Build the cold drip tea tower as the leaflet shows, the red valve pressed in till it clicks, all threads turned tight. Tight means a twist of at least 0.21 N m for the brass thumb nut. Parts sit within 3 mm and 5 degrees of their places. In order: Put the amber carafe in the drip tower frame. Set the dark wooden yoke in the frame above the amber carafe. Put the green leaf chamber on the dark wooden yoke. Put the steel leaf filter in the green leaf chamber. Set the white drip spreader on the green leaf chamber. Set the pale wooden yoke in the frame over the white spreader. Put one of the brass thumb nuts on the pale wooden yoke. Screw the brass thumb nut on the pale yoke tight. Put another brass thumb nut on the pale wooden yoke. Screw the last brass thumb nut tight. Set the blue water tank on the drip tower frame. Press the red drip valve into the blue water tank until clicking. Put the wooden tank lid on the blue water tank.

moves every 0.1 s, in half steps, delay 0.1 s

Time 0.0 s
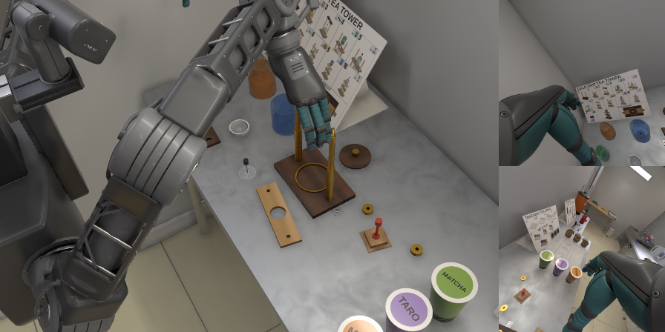C551 R513688427502600505541504409096t515488623i521606624m504606625r487607622e461639367 L459687534511599500440507421096t515512623i521394624m504394625r487393622e361684536

hold
L507516507500494500500
L519542516500486500500
L532568523500480500500
L541584530498474500500
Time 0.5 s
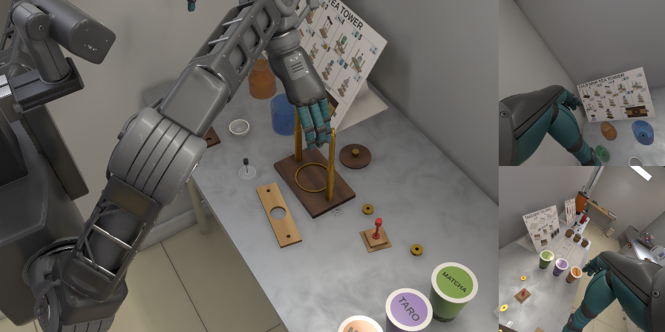C551 R513688427502600505541503409096t515488623i521606624m504606625r487607622e461639367 L462695537511599501447507416096t515512623i521394624m504394625r487393622e363686537

L545592534498470500500
L543596534498470498500
L541596534498470496500
L539598536499472494500
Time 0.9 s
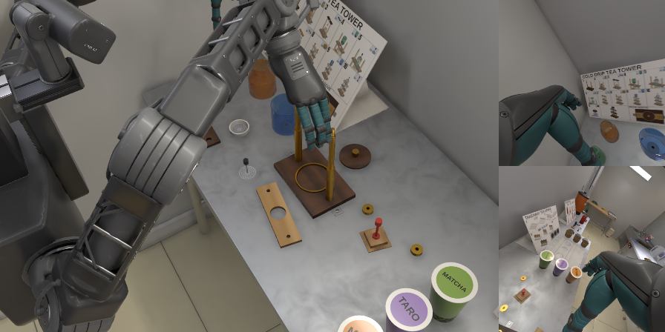C551 R513688427502600505541503409096t515488623i521606624m504606625r487607622e461639367 L472715544512599501467505406096t515512623i521394624m504394625r487393622e370691537

L533600537497472492500
L529600539497472490500e520526500
L519600540495472486500
L508600543496476480500
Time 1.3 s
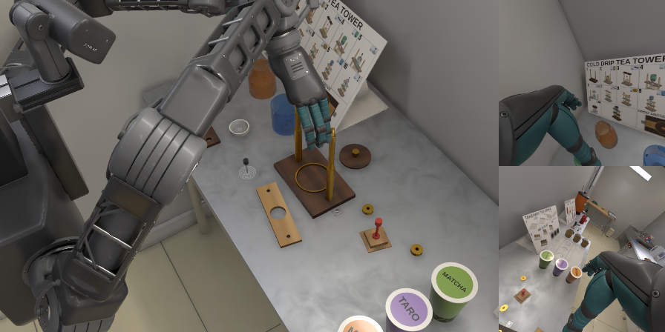C551 R513688427502600505541503409096t515488623i521606624m504606625r487607622e461639367 L479736552519598501487504401096t515512623i521394624m504394625r487393622e375697537

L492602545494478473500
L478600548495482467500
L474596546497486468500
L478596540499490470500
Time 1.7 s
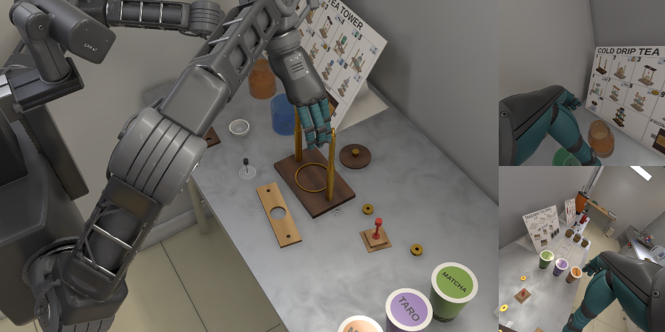C551 R513688427502600505541504409096t515488623i521606624m504606625r487607622e461639367 L477755561537593501500501400096t515512623i521394624m504394625r487393622e369704538

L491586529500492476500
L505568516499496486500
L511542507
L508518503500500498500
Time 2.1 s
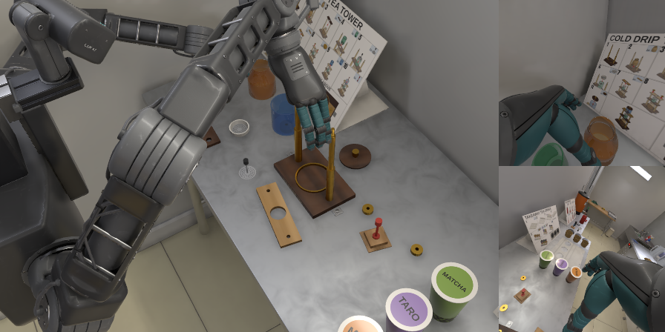C551 R513688427502600505541504409096t515488623i521606624m504606625r487607622e461639367 L477772566550587502504500400096t515512623i521394624m504394625r487393622e365712538

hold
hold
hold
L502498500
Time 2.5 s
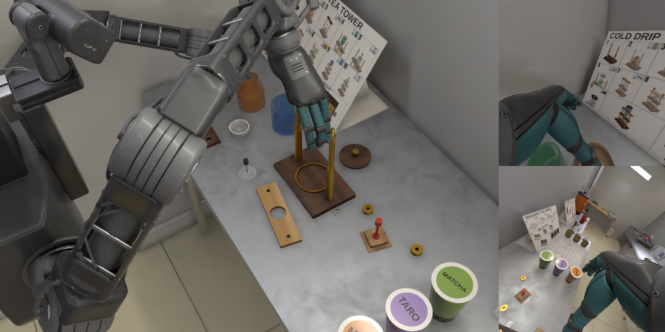C551 R513688427502600505541504409096t515488623i521606624m504606625r487607622e461639367 L477772566550587502504500400096t515512623i521394624m504394625r487393622e365712538

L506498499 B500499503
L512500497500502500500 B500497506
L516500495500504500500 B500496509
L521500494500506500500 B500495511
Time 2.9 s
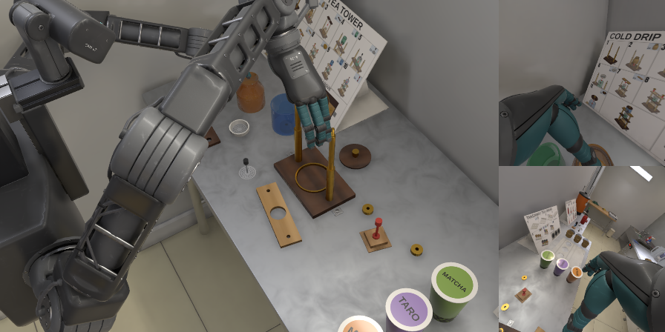C551 R513688428502600505542504410096t515488623i521606624m504606625r487607622e461639367 L477772567550587502505500400096t515512623i521394624m504394625r487393622e365712537

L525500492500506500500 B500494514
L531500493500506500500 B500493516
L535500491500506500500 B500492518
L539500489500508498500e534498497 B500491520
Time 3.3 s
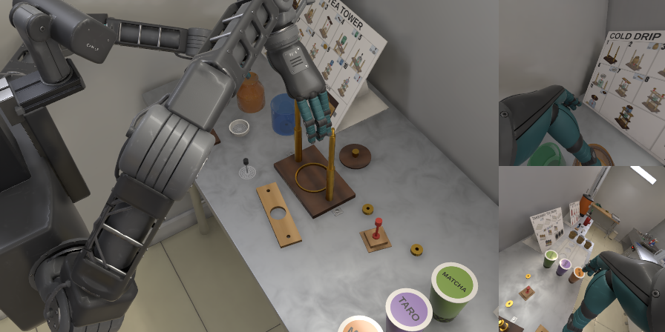C551 R513688431502600505546503411096t515488623i521606624m504606625r487607622e464639368 L477772567550587502504500400096t515512623i521394624m504394625r487393622e365713534

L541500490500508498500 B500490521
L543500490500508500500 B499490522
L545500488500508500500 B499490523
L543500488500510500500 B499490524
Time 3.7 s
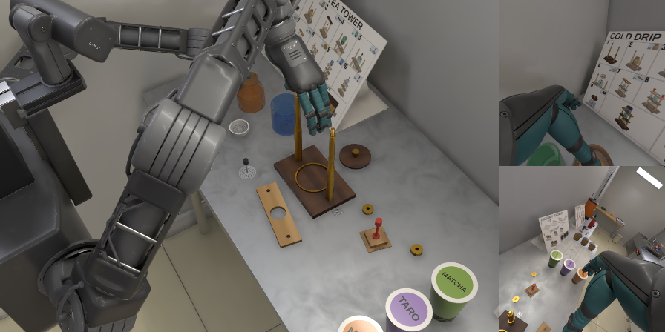C551 R512688436501600505553503415096t515488623i521606624m504606625r487607622e468638370 L477772567550586502505500400096t515512623i521394624m504394625r487393622e365713527

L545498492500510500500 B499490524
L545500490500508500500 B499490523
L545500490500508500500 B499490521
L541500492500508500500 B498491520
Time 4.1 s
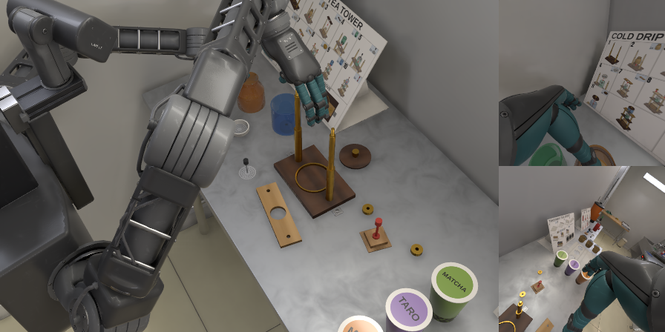C551 R511688441501600505558503418096t515488623i521606624m504606625r487607622e471638372 L476772567550587503505500400096t515512623i521394624m504394625r487393622e365713523

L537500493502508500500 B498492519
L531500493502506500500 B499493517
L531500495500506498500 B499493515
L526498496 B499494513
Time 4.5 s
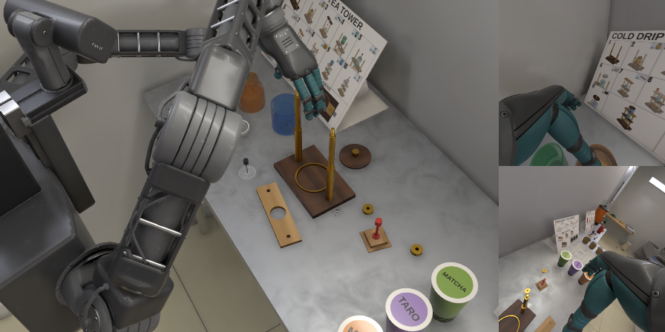C551 R510688445501600505562503422096t515488623i521606624m504606625r487607622e473638374 L476772567550587503505501400096t515512623i521394624m504394625r487393622e366714517

L518502496500504500500 B499496510
L512500499 B499498507
L508500501 B499499504
hold
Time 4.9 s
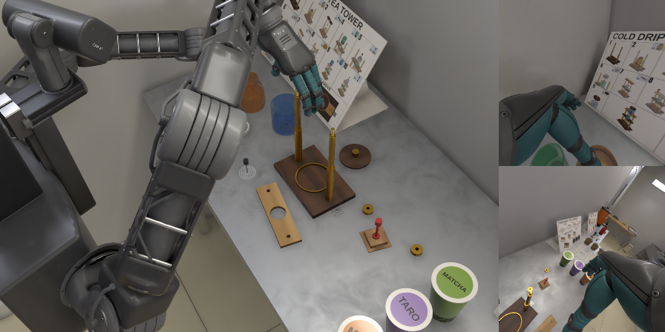C551 R509688447501600505564503423096t515488623i521606624m504606625r487607622e474638375 L475772568550586503505500400096t515512623i521394624m504394625r487393622e366715514

hold
hold
hold
hold
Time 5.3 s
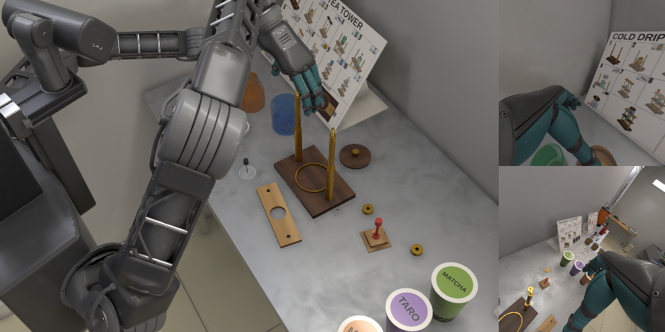C551 R509688447501600505564503423096t515488623i521606624m504606625r487607622e474638375 L476772568550586503505501400096t515512623i521394624m504394625r487393622e367715514

hold
hold
L500498500500510500500
L498496498500520500500
L496494496500524500500
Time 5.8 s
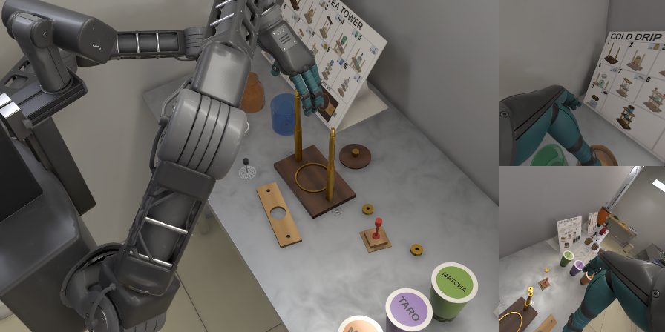C551 R509688446501600505564503423096t515488623i521606624m504606625r487607622e474638375 L475772567550586501501501400096t515512623i521394624m504394625r487393622e366715514

L497492494500526500500
L495492491500530500500
L491494487500532500500
L485494485500534500500
